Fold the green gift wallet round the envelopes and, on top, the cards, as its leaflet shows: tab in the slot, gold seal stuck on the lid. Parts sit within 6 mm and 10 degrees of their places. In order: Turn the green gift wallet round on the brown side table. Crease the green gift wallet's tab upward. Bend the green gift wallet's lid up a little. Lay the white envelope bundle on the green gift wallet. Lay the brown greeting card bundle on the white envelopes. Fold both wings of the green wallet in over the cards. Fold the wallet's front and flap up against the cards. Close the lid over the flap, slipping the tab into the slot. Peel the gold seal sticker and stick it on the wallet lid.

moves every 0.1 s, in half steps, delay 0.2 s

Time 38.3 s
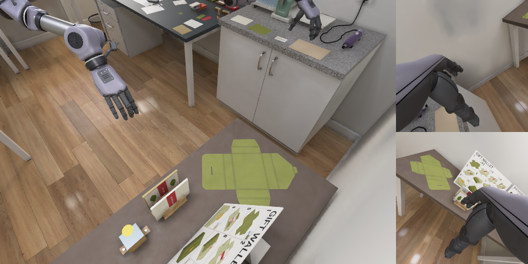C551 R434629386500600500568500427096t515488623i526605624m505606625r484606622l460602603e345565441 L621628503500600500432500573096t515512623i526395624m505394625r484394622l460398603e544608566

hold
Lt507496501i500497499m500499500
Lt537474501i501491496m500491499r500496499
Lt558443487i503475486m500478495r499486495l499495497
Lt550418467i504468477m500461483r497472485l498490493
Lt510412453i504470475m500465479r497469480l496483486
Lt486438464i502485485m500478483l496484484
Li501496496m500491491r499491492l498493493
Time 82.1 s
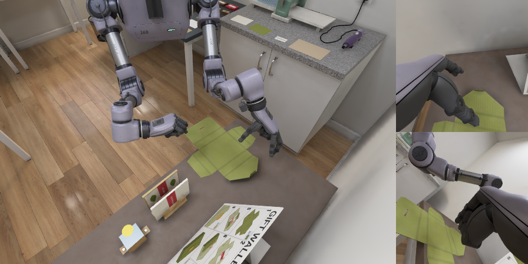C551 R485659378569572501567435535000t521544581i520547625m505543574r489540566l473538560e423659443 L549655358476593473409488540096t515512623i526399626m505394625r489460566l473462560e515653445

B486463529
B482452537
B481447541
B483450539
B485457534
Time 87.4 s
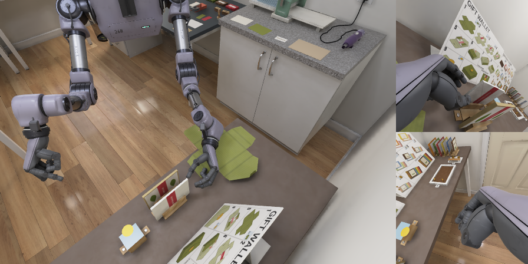C551 R390650328560575471430531435000t521544581i520547625m505543574r489540566l473538560e375653427 L493672336428521434432500574028t515474624i522432626m505432625r489460566l473462559e484655463

hold
L486500489
L473500476
L469500471
L474500476
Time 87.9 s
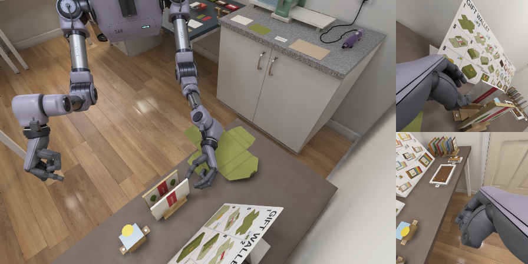C551 R390650328560575471430531435000t521544581i520547625m505543574r489540566l473538560e375653427 L492672335428521434432500574028t515474624i522432626m505432625r489460566l473462559e483654462

L488500487
hold
L500502500
Lt500497500i500503500m500502500
Lt500494500i499506500m500505500
Lm500505500
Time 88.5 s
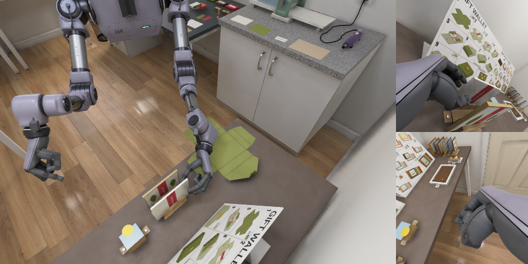C551 R390650328560575471430531435000t521544581i520547625m505543574r489540566l473538560e375653427 L487672330428521434432500574028t515474624i522432626m505432625r489460566l473462559e482649457

Lt500495500i499506500m500505500
Lt500495500i499506500m500505500
Li499506500m500505500
Lt500495500i499506500m500505500
Lt500495500i499507500m500505500
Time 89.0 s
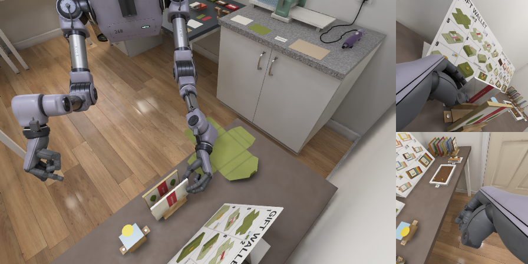C551 R390650328560575471430531435000t521544581i520547625m505543574r489540566l473538560e375653427 L487672330428521434432500574013t515467625i522440626m505439625r489460566l473462559e482649457

Lt500495500m500505500
Lt500500499i500502499m500506500
Lt501494498i500506498m500502499
Lt502484495i499509497m500505497r500500498l500500498
Lt503476491i499512496m500507495r500500497
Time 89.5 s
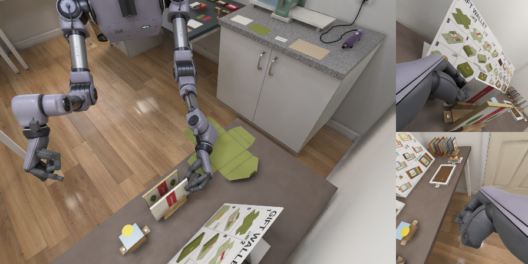C551 R390650328560575471430531435000t521544581i520547625m505543574r489540566l473538560e375653427 L487672330428521434432500574004t515465625i521446626m505446626r489460566l473462559e482649457

Lt503475489i499514494m500509494l500500497
Lt503476490i499515494m500510494r500500497
Lr500500497l500500498
Lm500510495l500500498
Lr500500497l500500498
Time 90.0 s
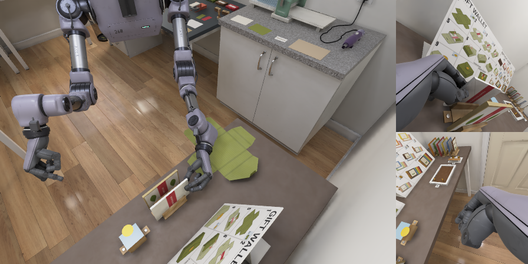C551 R390650328560575471430531435000t521544581i520547625m505543574r489540566l473538560e375653427 L487672330428521434432500574000t515462624i521447626m505446625r489460562l473462556e482649457

hold
L500496500r500499497l500499498
L500474500
L502452502
L512446511505500505500r500499499l500499498
L529454527512500511500
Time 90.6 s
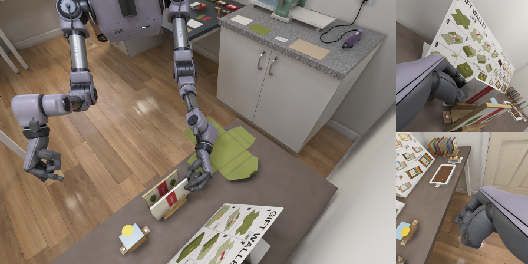C551 R390650328560575471430531435000t521544581i520547625m505543574r489540566l473538560e375653427 L488670330428521434432500574000t515462624i521447626m505446625r488459557l473462553e481650458

L556470551522500521500
L579480570531500529500r500499499l500499499
L589490581536500532500
L589494583540500533500
L580502577544500534500
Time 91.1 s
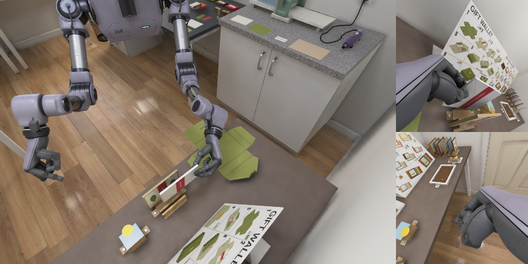C551 R390650328560575471430531435000t521544581i520547625m505543574r489540566l473538560e375653427 L498660340425521437433480572000t515462624i521447626m505446625r488458556l472460551e485656464

L574510575548498535500
L565518569551498531500
L556522563551498529500
L550528560553498530500
L549532560555498528500
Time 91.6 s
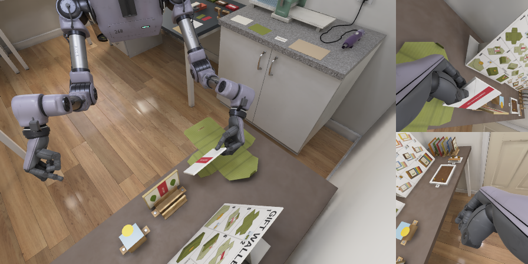C551 R390650328560575471430531435000t521544581i520547625m505543574r489540566l473538560e375653427 L520662362420523444446431549000t515462624i521447626m505446625r488457556l472460551e506656472

L548534562559498529500
L548534562559498529500
L549536560559498531500
L545534557555498528500
L527520537535500518500
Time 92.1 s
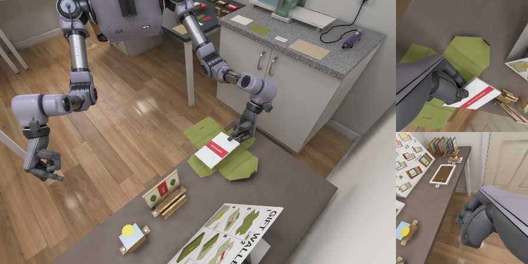C551 R390650328560575471430531435000t521544581i520547625m505543574r489540566l473538560e375653427 L531670377416527453465407509000t515462624i521447626m505446625r488457556l472460551e516648470

hold
hold
hold
hold
hold
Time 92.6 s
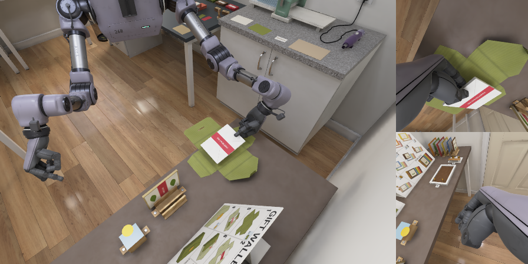C551 R390650328560575471430531435000t521544581i520547625m505543574r489540566l473538560e375653427 L537675385413527460478404483000t515462624i521447626m505446625r488457556l472460551e521638466

L498512500500498498500t503481493i499513495m500507497
L494522499501496496500t503484495i499511496m500505498
L492528500504494493500t502486496i499510496
L494524501506496489500t502488496i499509496m500504498
L498518502511496486500t502489496i499508497
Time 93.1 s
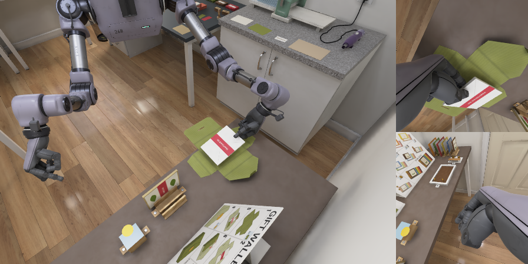C551 R390650328560575471430531435000t521544581i520547625m505543574r489540566l473538560e375653427 L537677385414528459477404482001t515462624i521447626m505446625r488457556l472460551e520640466

L500510500514498483500t502490497m500503499
L500506500517500479500t502491497
L500504500517500477500r500500501l500500501
L498506500518500475500t501492498
L498506498520500476500i499508498
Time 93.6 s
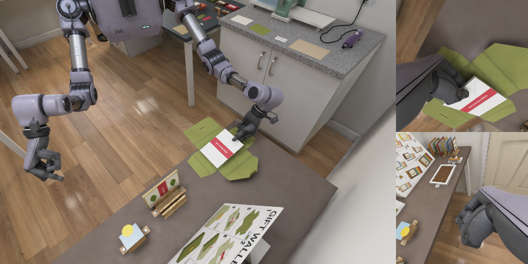C551 R390650328560575471430531435000t521544581i520547625m505543574r489540566l473538560e375653427 L536682386420544460464411472002t515462625i521446626m505445626r488457556l472460551e516641464

L498504498520500476500r500500501l500501501
L498504498520500476500t502492498r500501501
L496506499520500474500l500501501
L496504499520500474500t502494498i499508498m500503498
L496504499517500477500t501497499i500503499m500501499r500499500
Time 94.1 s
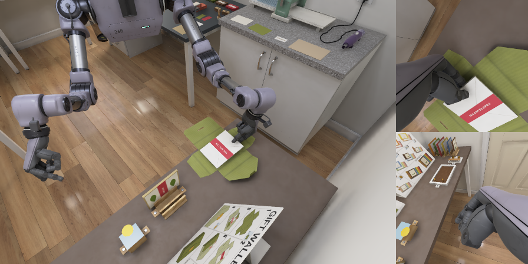C551 R390650328560575471430531435000t521544581i520547625m505543574r489540566l473538560e375653427 L537684386432566469447426458005t514464625i521444627m505444627r488458557l472461552e508638458

L497502497514500481500t500499500i500501500m500500499l500499499
L498502500511500486500t500499500i500499500
L502500502506500491500i500499500
L507494506m500501500
L510484508503500497500t501498499i500497500m500499500
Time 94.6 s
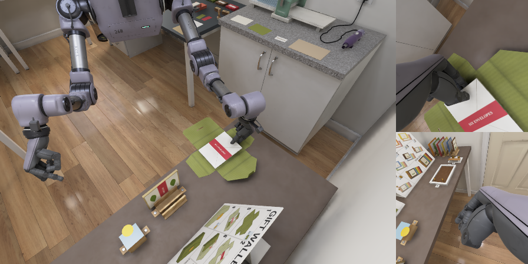C551 R390650328560575471430531435000t521544581i520547625m505543574r489540566l473538560e375653427 L537685386446582480435444449010t513468626i521443627m505442627r488457558l472460552e502634452

L509468508508500490500t501501499i501494500m500496500
L505452503514500481500t502504498i501490498m500493499r500502503l500502504
L500442500520500476500t502508498i502484497m500492499r500502506l501502505
L498444498520500476500t501508499i501486498m500493499r500502506l501502506
L498464498514502485500t500504500i501494499r500501505
